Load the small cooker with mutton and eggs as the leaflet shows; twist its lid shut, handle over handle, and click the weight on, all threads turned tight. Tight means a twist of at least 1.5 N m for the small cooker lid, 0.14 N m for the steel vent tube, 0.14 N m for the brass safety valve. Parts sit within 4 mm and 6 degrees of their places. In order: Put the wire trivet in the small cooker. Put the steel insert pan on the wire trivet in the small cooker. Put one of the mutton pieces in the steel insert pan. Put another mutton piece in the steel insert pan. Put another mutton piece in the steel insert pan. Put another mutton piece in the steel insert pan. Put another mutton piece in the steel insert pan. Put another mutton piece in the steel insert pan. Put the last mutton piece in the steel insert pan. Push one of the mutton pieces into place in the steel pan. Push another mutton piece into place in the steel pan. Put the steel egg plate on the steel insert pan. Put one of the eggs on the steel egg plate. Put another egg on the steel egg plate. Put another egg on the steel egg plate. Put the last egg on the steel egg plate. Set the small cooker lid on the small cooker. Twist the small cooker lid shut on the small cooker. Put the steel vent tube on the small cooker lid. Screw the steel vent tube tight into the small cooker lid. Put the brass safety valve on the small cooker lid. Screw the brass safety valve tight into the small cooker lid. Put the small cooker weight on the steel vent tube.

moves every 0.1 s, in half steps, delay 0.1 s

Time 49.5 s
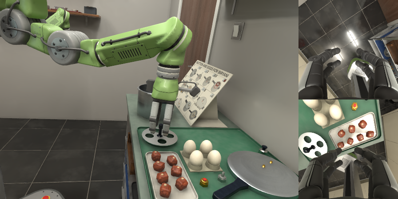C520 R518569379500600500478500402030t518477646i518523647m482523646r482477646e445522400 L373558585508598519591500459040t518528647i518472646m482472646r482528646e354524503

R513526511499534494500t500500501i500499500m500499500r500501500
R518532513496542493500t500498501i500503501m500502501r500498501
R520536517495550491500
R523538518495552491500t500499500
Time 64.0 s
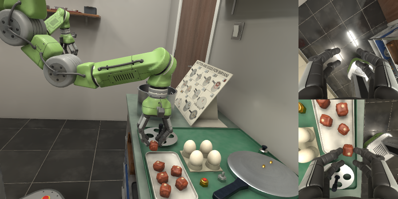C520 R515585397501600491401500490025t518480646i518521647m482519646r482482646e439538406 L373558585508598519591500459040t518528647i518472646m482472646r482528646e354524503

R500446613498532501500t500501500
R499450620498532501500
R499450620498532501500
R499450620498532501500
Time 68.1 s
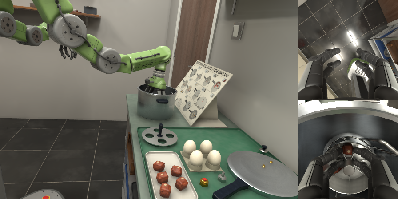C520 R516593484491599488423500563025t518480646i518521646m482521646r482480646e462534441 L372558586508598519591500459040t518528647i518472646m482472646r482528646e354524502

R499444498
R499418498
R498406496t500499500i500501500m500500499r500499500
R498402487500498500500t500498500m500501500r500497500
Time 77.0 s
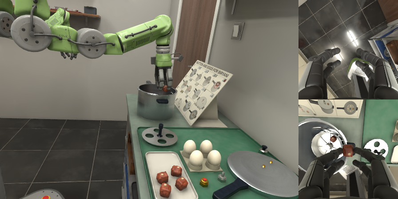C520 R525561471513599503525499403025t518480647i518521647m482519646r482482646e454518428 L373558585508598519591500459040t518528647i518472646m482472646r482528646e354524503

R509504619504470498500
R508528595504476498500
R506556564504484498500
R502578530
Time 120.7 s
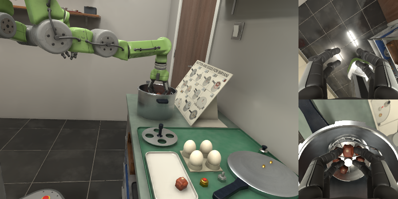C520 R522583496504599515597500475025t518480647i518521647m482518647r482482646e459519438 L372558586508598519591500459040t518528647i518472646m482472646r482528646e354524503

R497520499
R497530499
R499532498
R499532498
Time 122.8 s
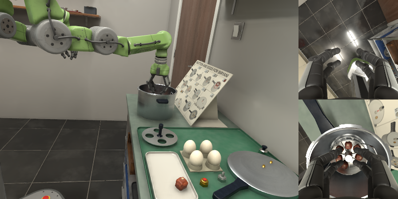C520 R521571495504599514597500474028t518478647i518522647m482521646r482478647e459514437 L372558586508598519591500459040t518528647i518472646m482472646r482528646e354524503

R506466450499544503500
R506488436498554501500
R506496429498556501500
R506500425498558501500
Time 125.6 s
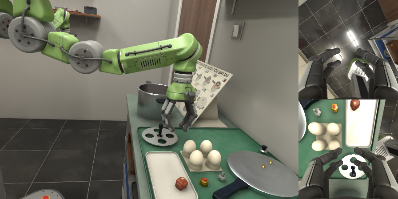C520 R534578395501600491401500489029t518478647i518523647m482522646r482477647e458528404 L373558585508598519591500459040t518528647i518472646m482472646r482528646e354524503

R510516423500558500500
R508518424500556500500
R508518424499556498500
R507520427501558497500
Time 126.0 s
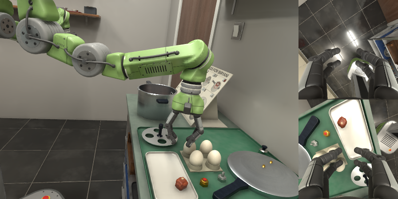C520 R536581380497600492405499530029t518478647i518523647m482522646r482477647e464529398 L373558585508598519591500459040t518528647i518472646m482472646r482528646e354524503

R507520431501558497500
R506520438499554498500
R507518447499546498500
R503514458500536500500
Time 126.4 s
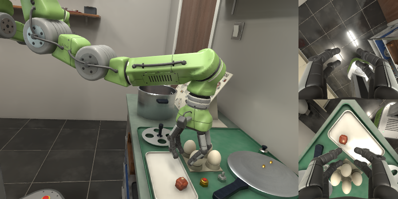C520 R538586366495600494424500564029t518478647i518523647m482522646r482477647e468529392 L373558585508598519591500459040t518528647i518472646m482472646r482528646e354524503

R501510472500526500500
R499504485499514498500
hold
hold
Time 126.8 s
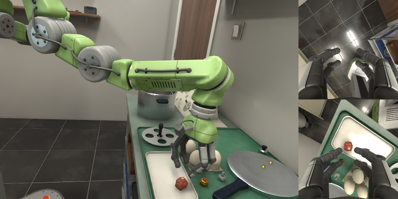C520 R539588361494600495435500576029t518478647i518523647m482522646r482477647e469529390 L373558585508598519591500459040t518528647i518472646m482472646r482528646e354524503

R498498501500500500500
hold
hold
hold
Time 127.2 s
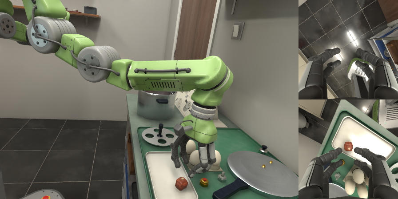C520 R539588361494600495435500576029t518478647i518523647m482522646r482477647e470529390 L373558585508598519591500459040t518528647i518472646m482472646r482528646e354524503

hold
R496496502
hold
R496498502
hold
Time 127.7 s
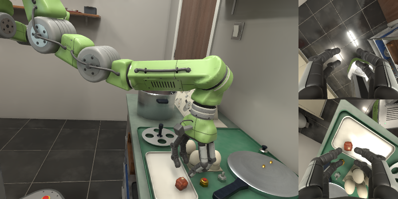C520 R538588362494600495435500576029t518478647i518523647m482522646r482477647e469529390 L373558585508598519591500459040t518528647i518472646m482472646r482528646e354524503

hold
hold
R497514499
R497530499500498500500
R497538499
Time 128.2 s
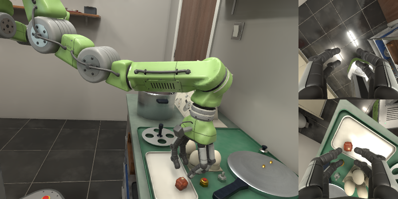C520 R538591362494600495434500575029t518478647i518523647m482522646r482477647e469530390 L373558585508598519591500459040t518528647i518472646m482472646r482528646e354524503

R497534499
R496524500
R497514499
R497508499
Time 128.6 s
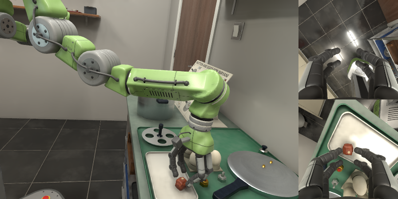C520 R538597362494600495434500575029t518478647i518523647m482522646r482477647e469532390 L373558585508598519591500459040t518528647i518472646m482472646r482528646e354524503

R497506499
R498504501
R498504501
R497504499
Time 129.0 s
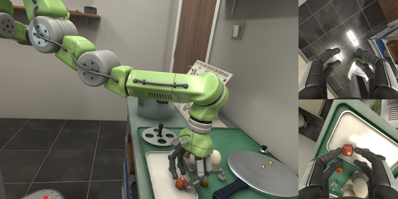C520 R538598362494600495434500575029t518478647i518523647m482522646r482477647e469532390 L373558585508598519591500459040t518528647i518472646m482472646r482528646e354524503

hold
R497498499
Rt500503500i500497500m500498500r500503500
Rt500505500i500495500m500496500r500505500
Rt500505500i500495500
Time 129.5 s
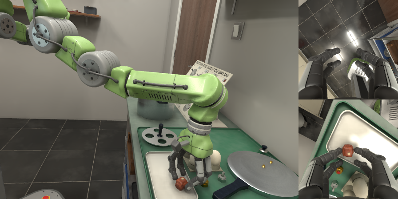C520 R538599362494600495434500575027t518479647i518522647m482522646r482479647e469532390 L373558585508598519591500459040t518528647i518472646m482472646r482528646e354524503

Rt500500499i500500499m500496500r500504500
Rt500502499i500497499m500499500r500501500
hold
Rr500500499
hold
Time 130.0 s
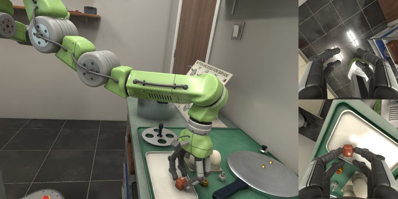C520 R538599362494600495434500575026t518480647i518521647m482518646r482483646e469532390 L373558585508598519591500459040t518528647i518472646m482472646r482528646e354524503

hold
R497496499
R497494499
R498486501
R498478501
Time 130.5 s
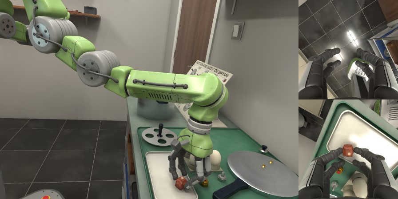C520 R538598362494600495434500575026t518480647i518521647m482518646r482483646e469532390 L373558585508598519591500459040t518528647i518472646m482472646r482528646e354524503

R497462508500498500500
R495446521500492500500
R491432548500484500500
R487426574498476501500
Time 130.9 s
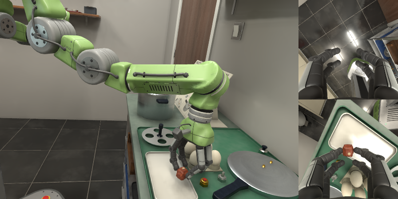C520 R538588366494600494430500572026t518480647i518521647m482518646r482483646e468530392 L373558585508598519591501459040t518528647i518472646m482472646r482528646e354524503

R483430599498470501500
R482440613499468503500
R479454621499468503500
R479464625499470503500
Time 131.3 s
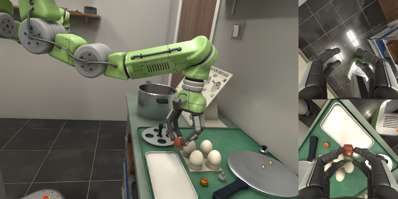C520 R535575388496600492417501555026t518480647i518521647m482518646r482483646e462528402 L373558585508598519591500459040t518528647i518472646m482472646r482528646e354524503

R480470627499470503500
R480470627499470503500
R480470627499470503500
R477472626499470503500
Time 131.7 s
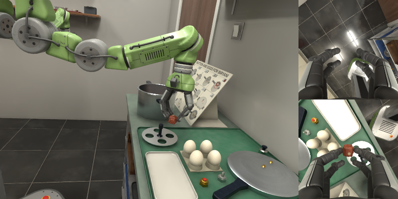C520 R531570413497599489407501536026t518480647i518521647m482518646r482483646e459525411 L373558585508598519591500459040t518528647i518472646m482472646r482528646e354524503

R480472627499468503500
R479472625501468502500
R480472627500470500500
R479476625500470500500
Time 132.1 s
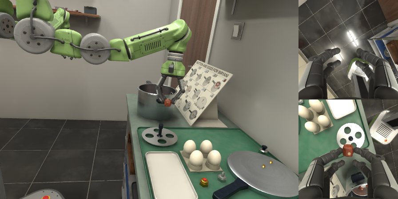C520 R527564440498599487401500515026t518480647i518521647m482518646r482483646e459521421 L373558585508598519591500459040t518528647i518472646m482472646r482528646e354524503

R479480625500470500500e506468555 Le501502502
R480486627500468500500
R480490627500470500500
R480500623500470500500
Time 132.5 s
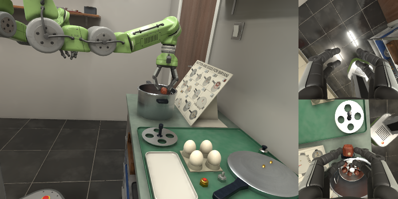C520 R524561466501599486400500493026t518480647i518521647m482518646r482483646e460516433 L372558585508598519591500459040t518528647i518472646m482472646r482528646e354524503

R482524601500476500500
R487552574500482500500
R494576537502490499500
R498584510
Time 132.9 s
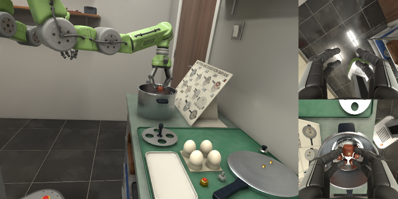C520 R521570483503599484402499480026t518480647i518521647m482518646r482483646e462519442 L372558586508598519591500459040t518528647i518472646m482472646r482528646e354524503

R500576496
R499558494
R500532496
hold
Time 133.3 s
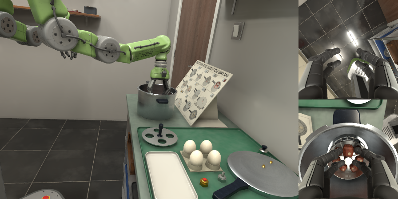C520 R521583483503599485402500479026t518480647i518521647m482518646r482483646e461525441 L372558585508598519591500459040t518528647i518472646m482472646r482528646e354524503

hold
hold
hold
hold
R500498496
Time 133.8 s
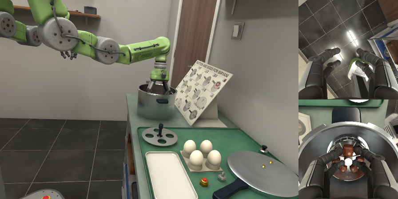C520 R521583483503599486402500480026t518480647i518521647m482518646r482483646e461525441 L372558586508598519591500459040t518528647i518472646m482472646r482528646e354524503

R502498495
hold
hold
hold
R499510498
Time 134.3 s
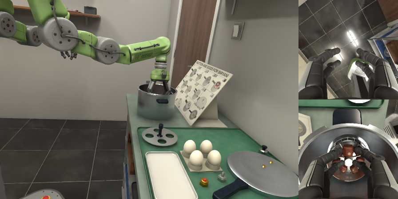C520 R521583482503599486402500480026t518480647i518521647m482518646r482483646e461525441 L372558586508598519591500459040t518528647i518472646m482472646r482528646e354524503

R502522499
R502530499
R501532497
R499530498
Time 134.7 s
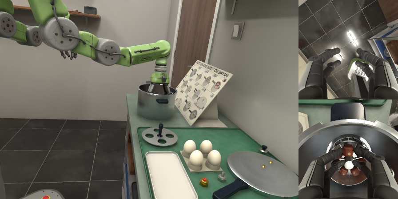C520 R522588482503599486402500479026t518480647i518521647m482519646r482482646e461527441 L372558586508598519591500459040t518528647i518472646m482472646r482528646e354524503

R497526499
R497518499
R499512498
Rt500501500i500499500
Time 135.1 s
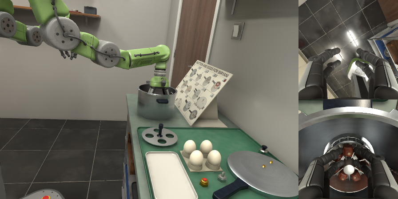C520 R522592483503599485402500480025t518480647i518521647m482520646r482482646e461529441 L372558586508598519591500459040t518528647i518472646m482472646r482528646e354524503

R499502498t500499500i500501500m500501500
Ri500502500r500499500
hold
hold
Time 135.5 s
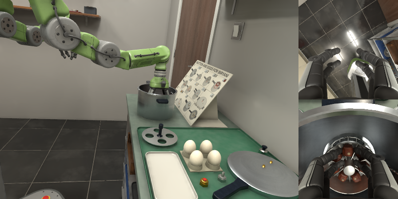C520 R522593483503599486402500480027t518479647i518521647m482521647r482482646e461529441 L372558586508598519591500459040t518528647i518472646m482472646r482528646e354524503

hold
R497498499500504500500t500501500i500501500m500498500r500501500
R497498499500506500500
R497500499
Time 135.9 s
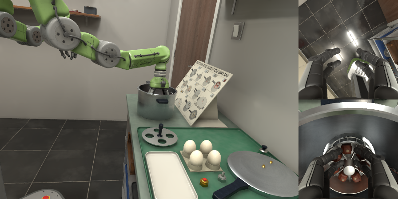C520 R522593483502599485402500482026t518479647i518521647m482521647r482482646e461529441 L372558586508598519591500459040t518528647i518472646m482472646r482528646e354524503

R497502499i500501500
Rm500498499
hold
Rt500501500i500498501m500499500r500498501
Rt500502499i500498499m500498499r500501500
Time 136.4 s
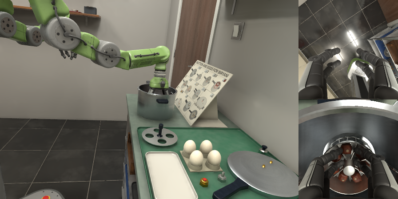C520 R522593483502599485402500482026t518480647i518521647m482520646r482481646e461529441 L372558585508598519591500459040t518528647i518472646m482472646r482528646e354524503

Ri500498499m500498500
Ri500499499
Rt500501500
Rr500501500
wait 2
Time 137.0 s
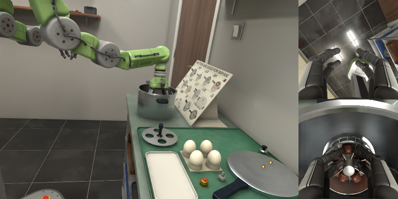C520 R521593483502599485402500482021t518482646i518519646m482520647r482481646e461529441 L372558585508598519591500459040t518528647i518472646m482472646r482528646e354524503

hold
hold
hold
hold
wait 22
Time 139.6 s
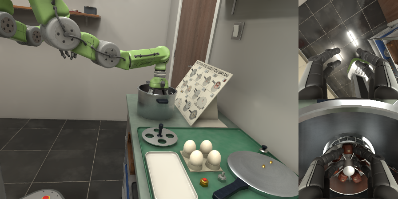C520 R521593483502599485402500482021t518482646i518519646m482520647r482481646e461529441 L372558585508598519591500459040t518528647i518472646m482472646r482528646e354524503

hold
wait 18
Rt500499500m500499500r500500499
Rt500498500i500501501m500501500r500499500
hold
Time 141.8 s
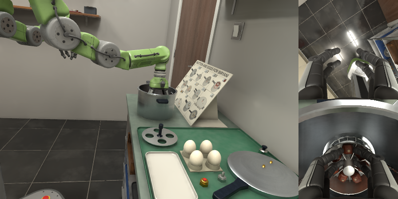C520 R521593483502599485402500482022t518482646i518519646m482520647r482481646e461529441 L372558585508598519591500459040t518528647i518472646m482472646r482528646e354524503

hold
hold
hold
R499474498
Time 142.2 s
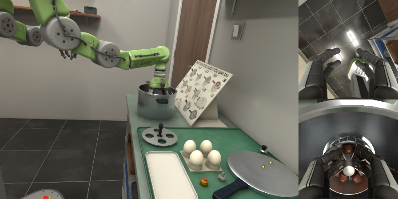C520 R522593483502599485402500482024t518480646i518520647m482520646r482480646e461529441 L372558585508598519591500459040t518528647i518472646m482472646r482528646e354524503

R499452503502500499500t500497500i500503500m500503500r500496500
R495448525510498502500t500494500i500506500m500506500r500494500
R487462545518496504500m500506500
R486478552521496505500m500504500
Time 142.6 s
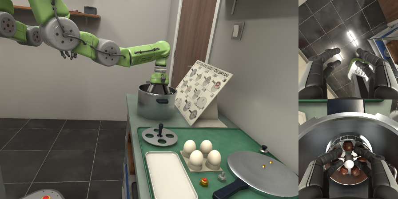C520 R521585486502599490402500481032t518476646i518523647m482524647r482476646e461526442 L372558585508598519591500459040t518528647i518472646m482472646r482528646e354524503

R488492542518496504500m500501500
R494498523
R497498508504500500500
hold
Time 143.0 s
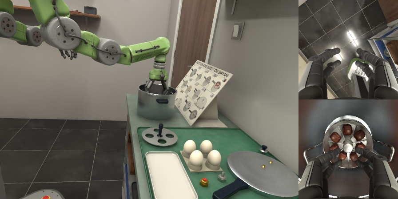C520 R519583494500600499402500479036t518474646i518526647m482527647r482474646e462527443 L373558586508598519591500459040t518528647i518472646m482472646r482528646e354524503

hold
R501498488495498489500t500497500i500503500m500502500r500497500
R503498480486498478500
R503496476480498470500m500502500r500497500
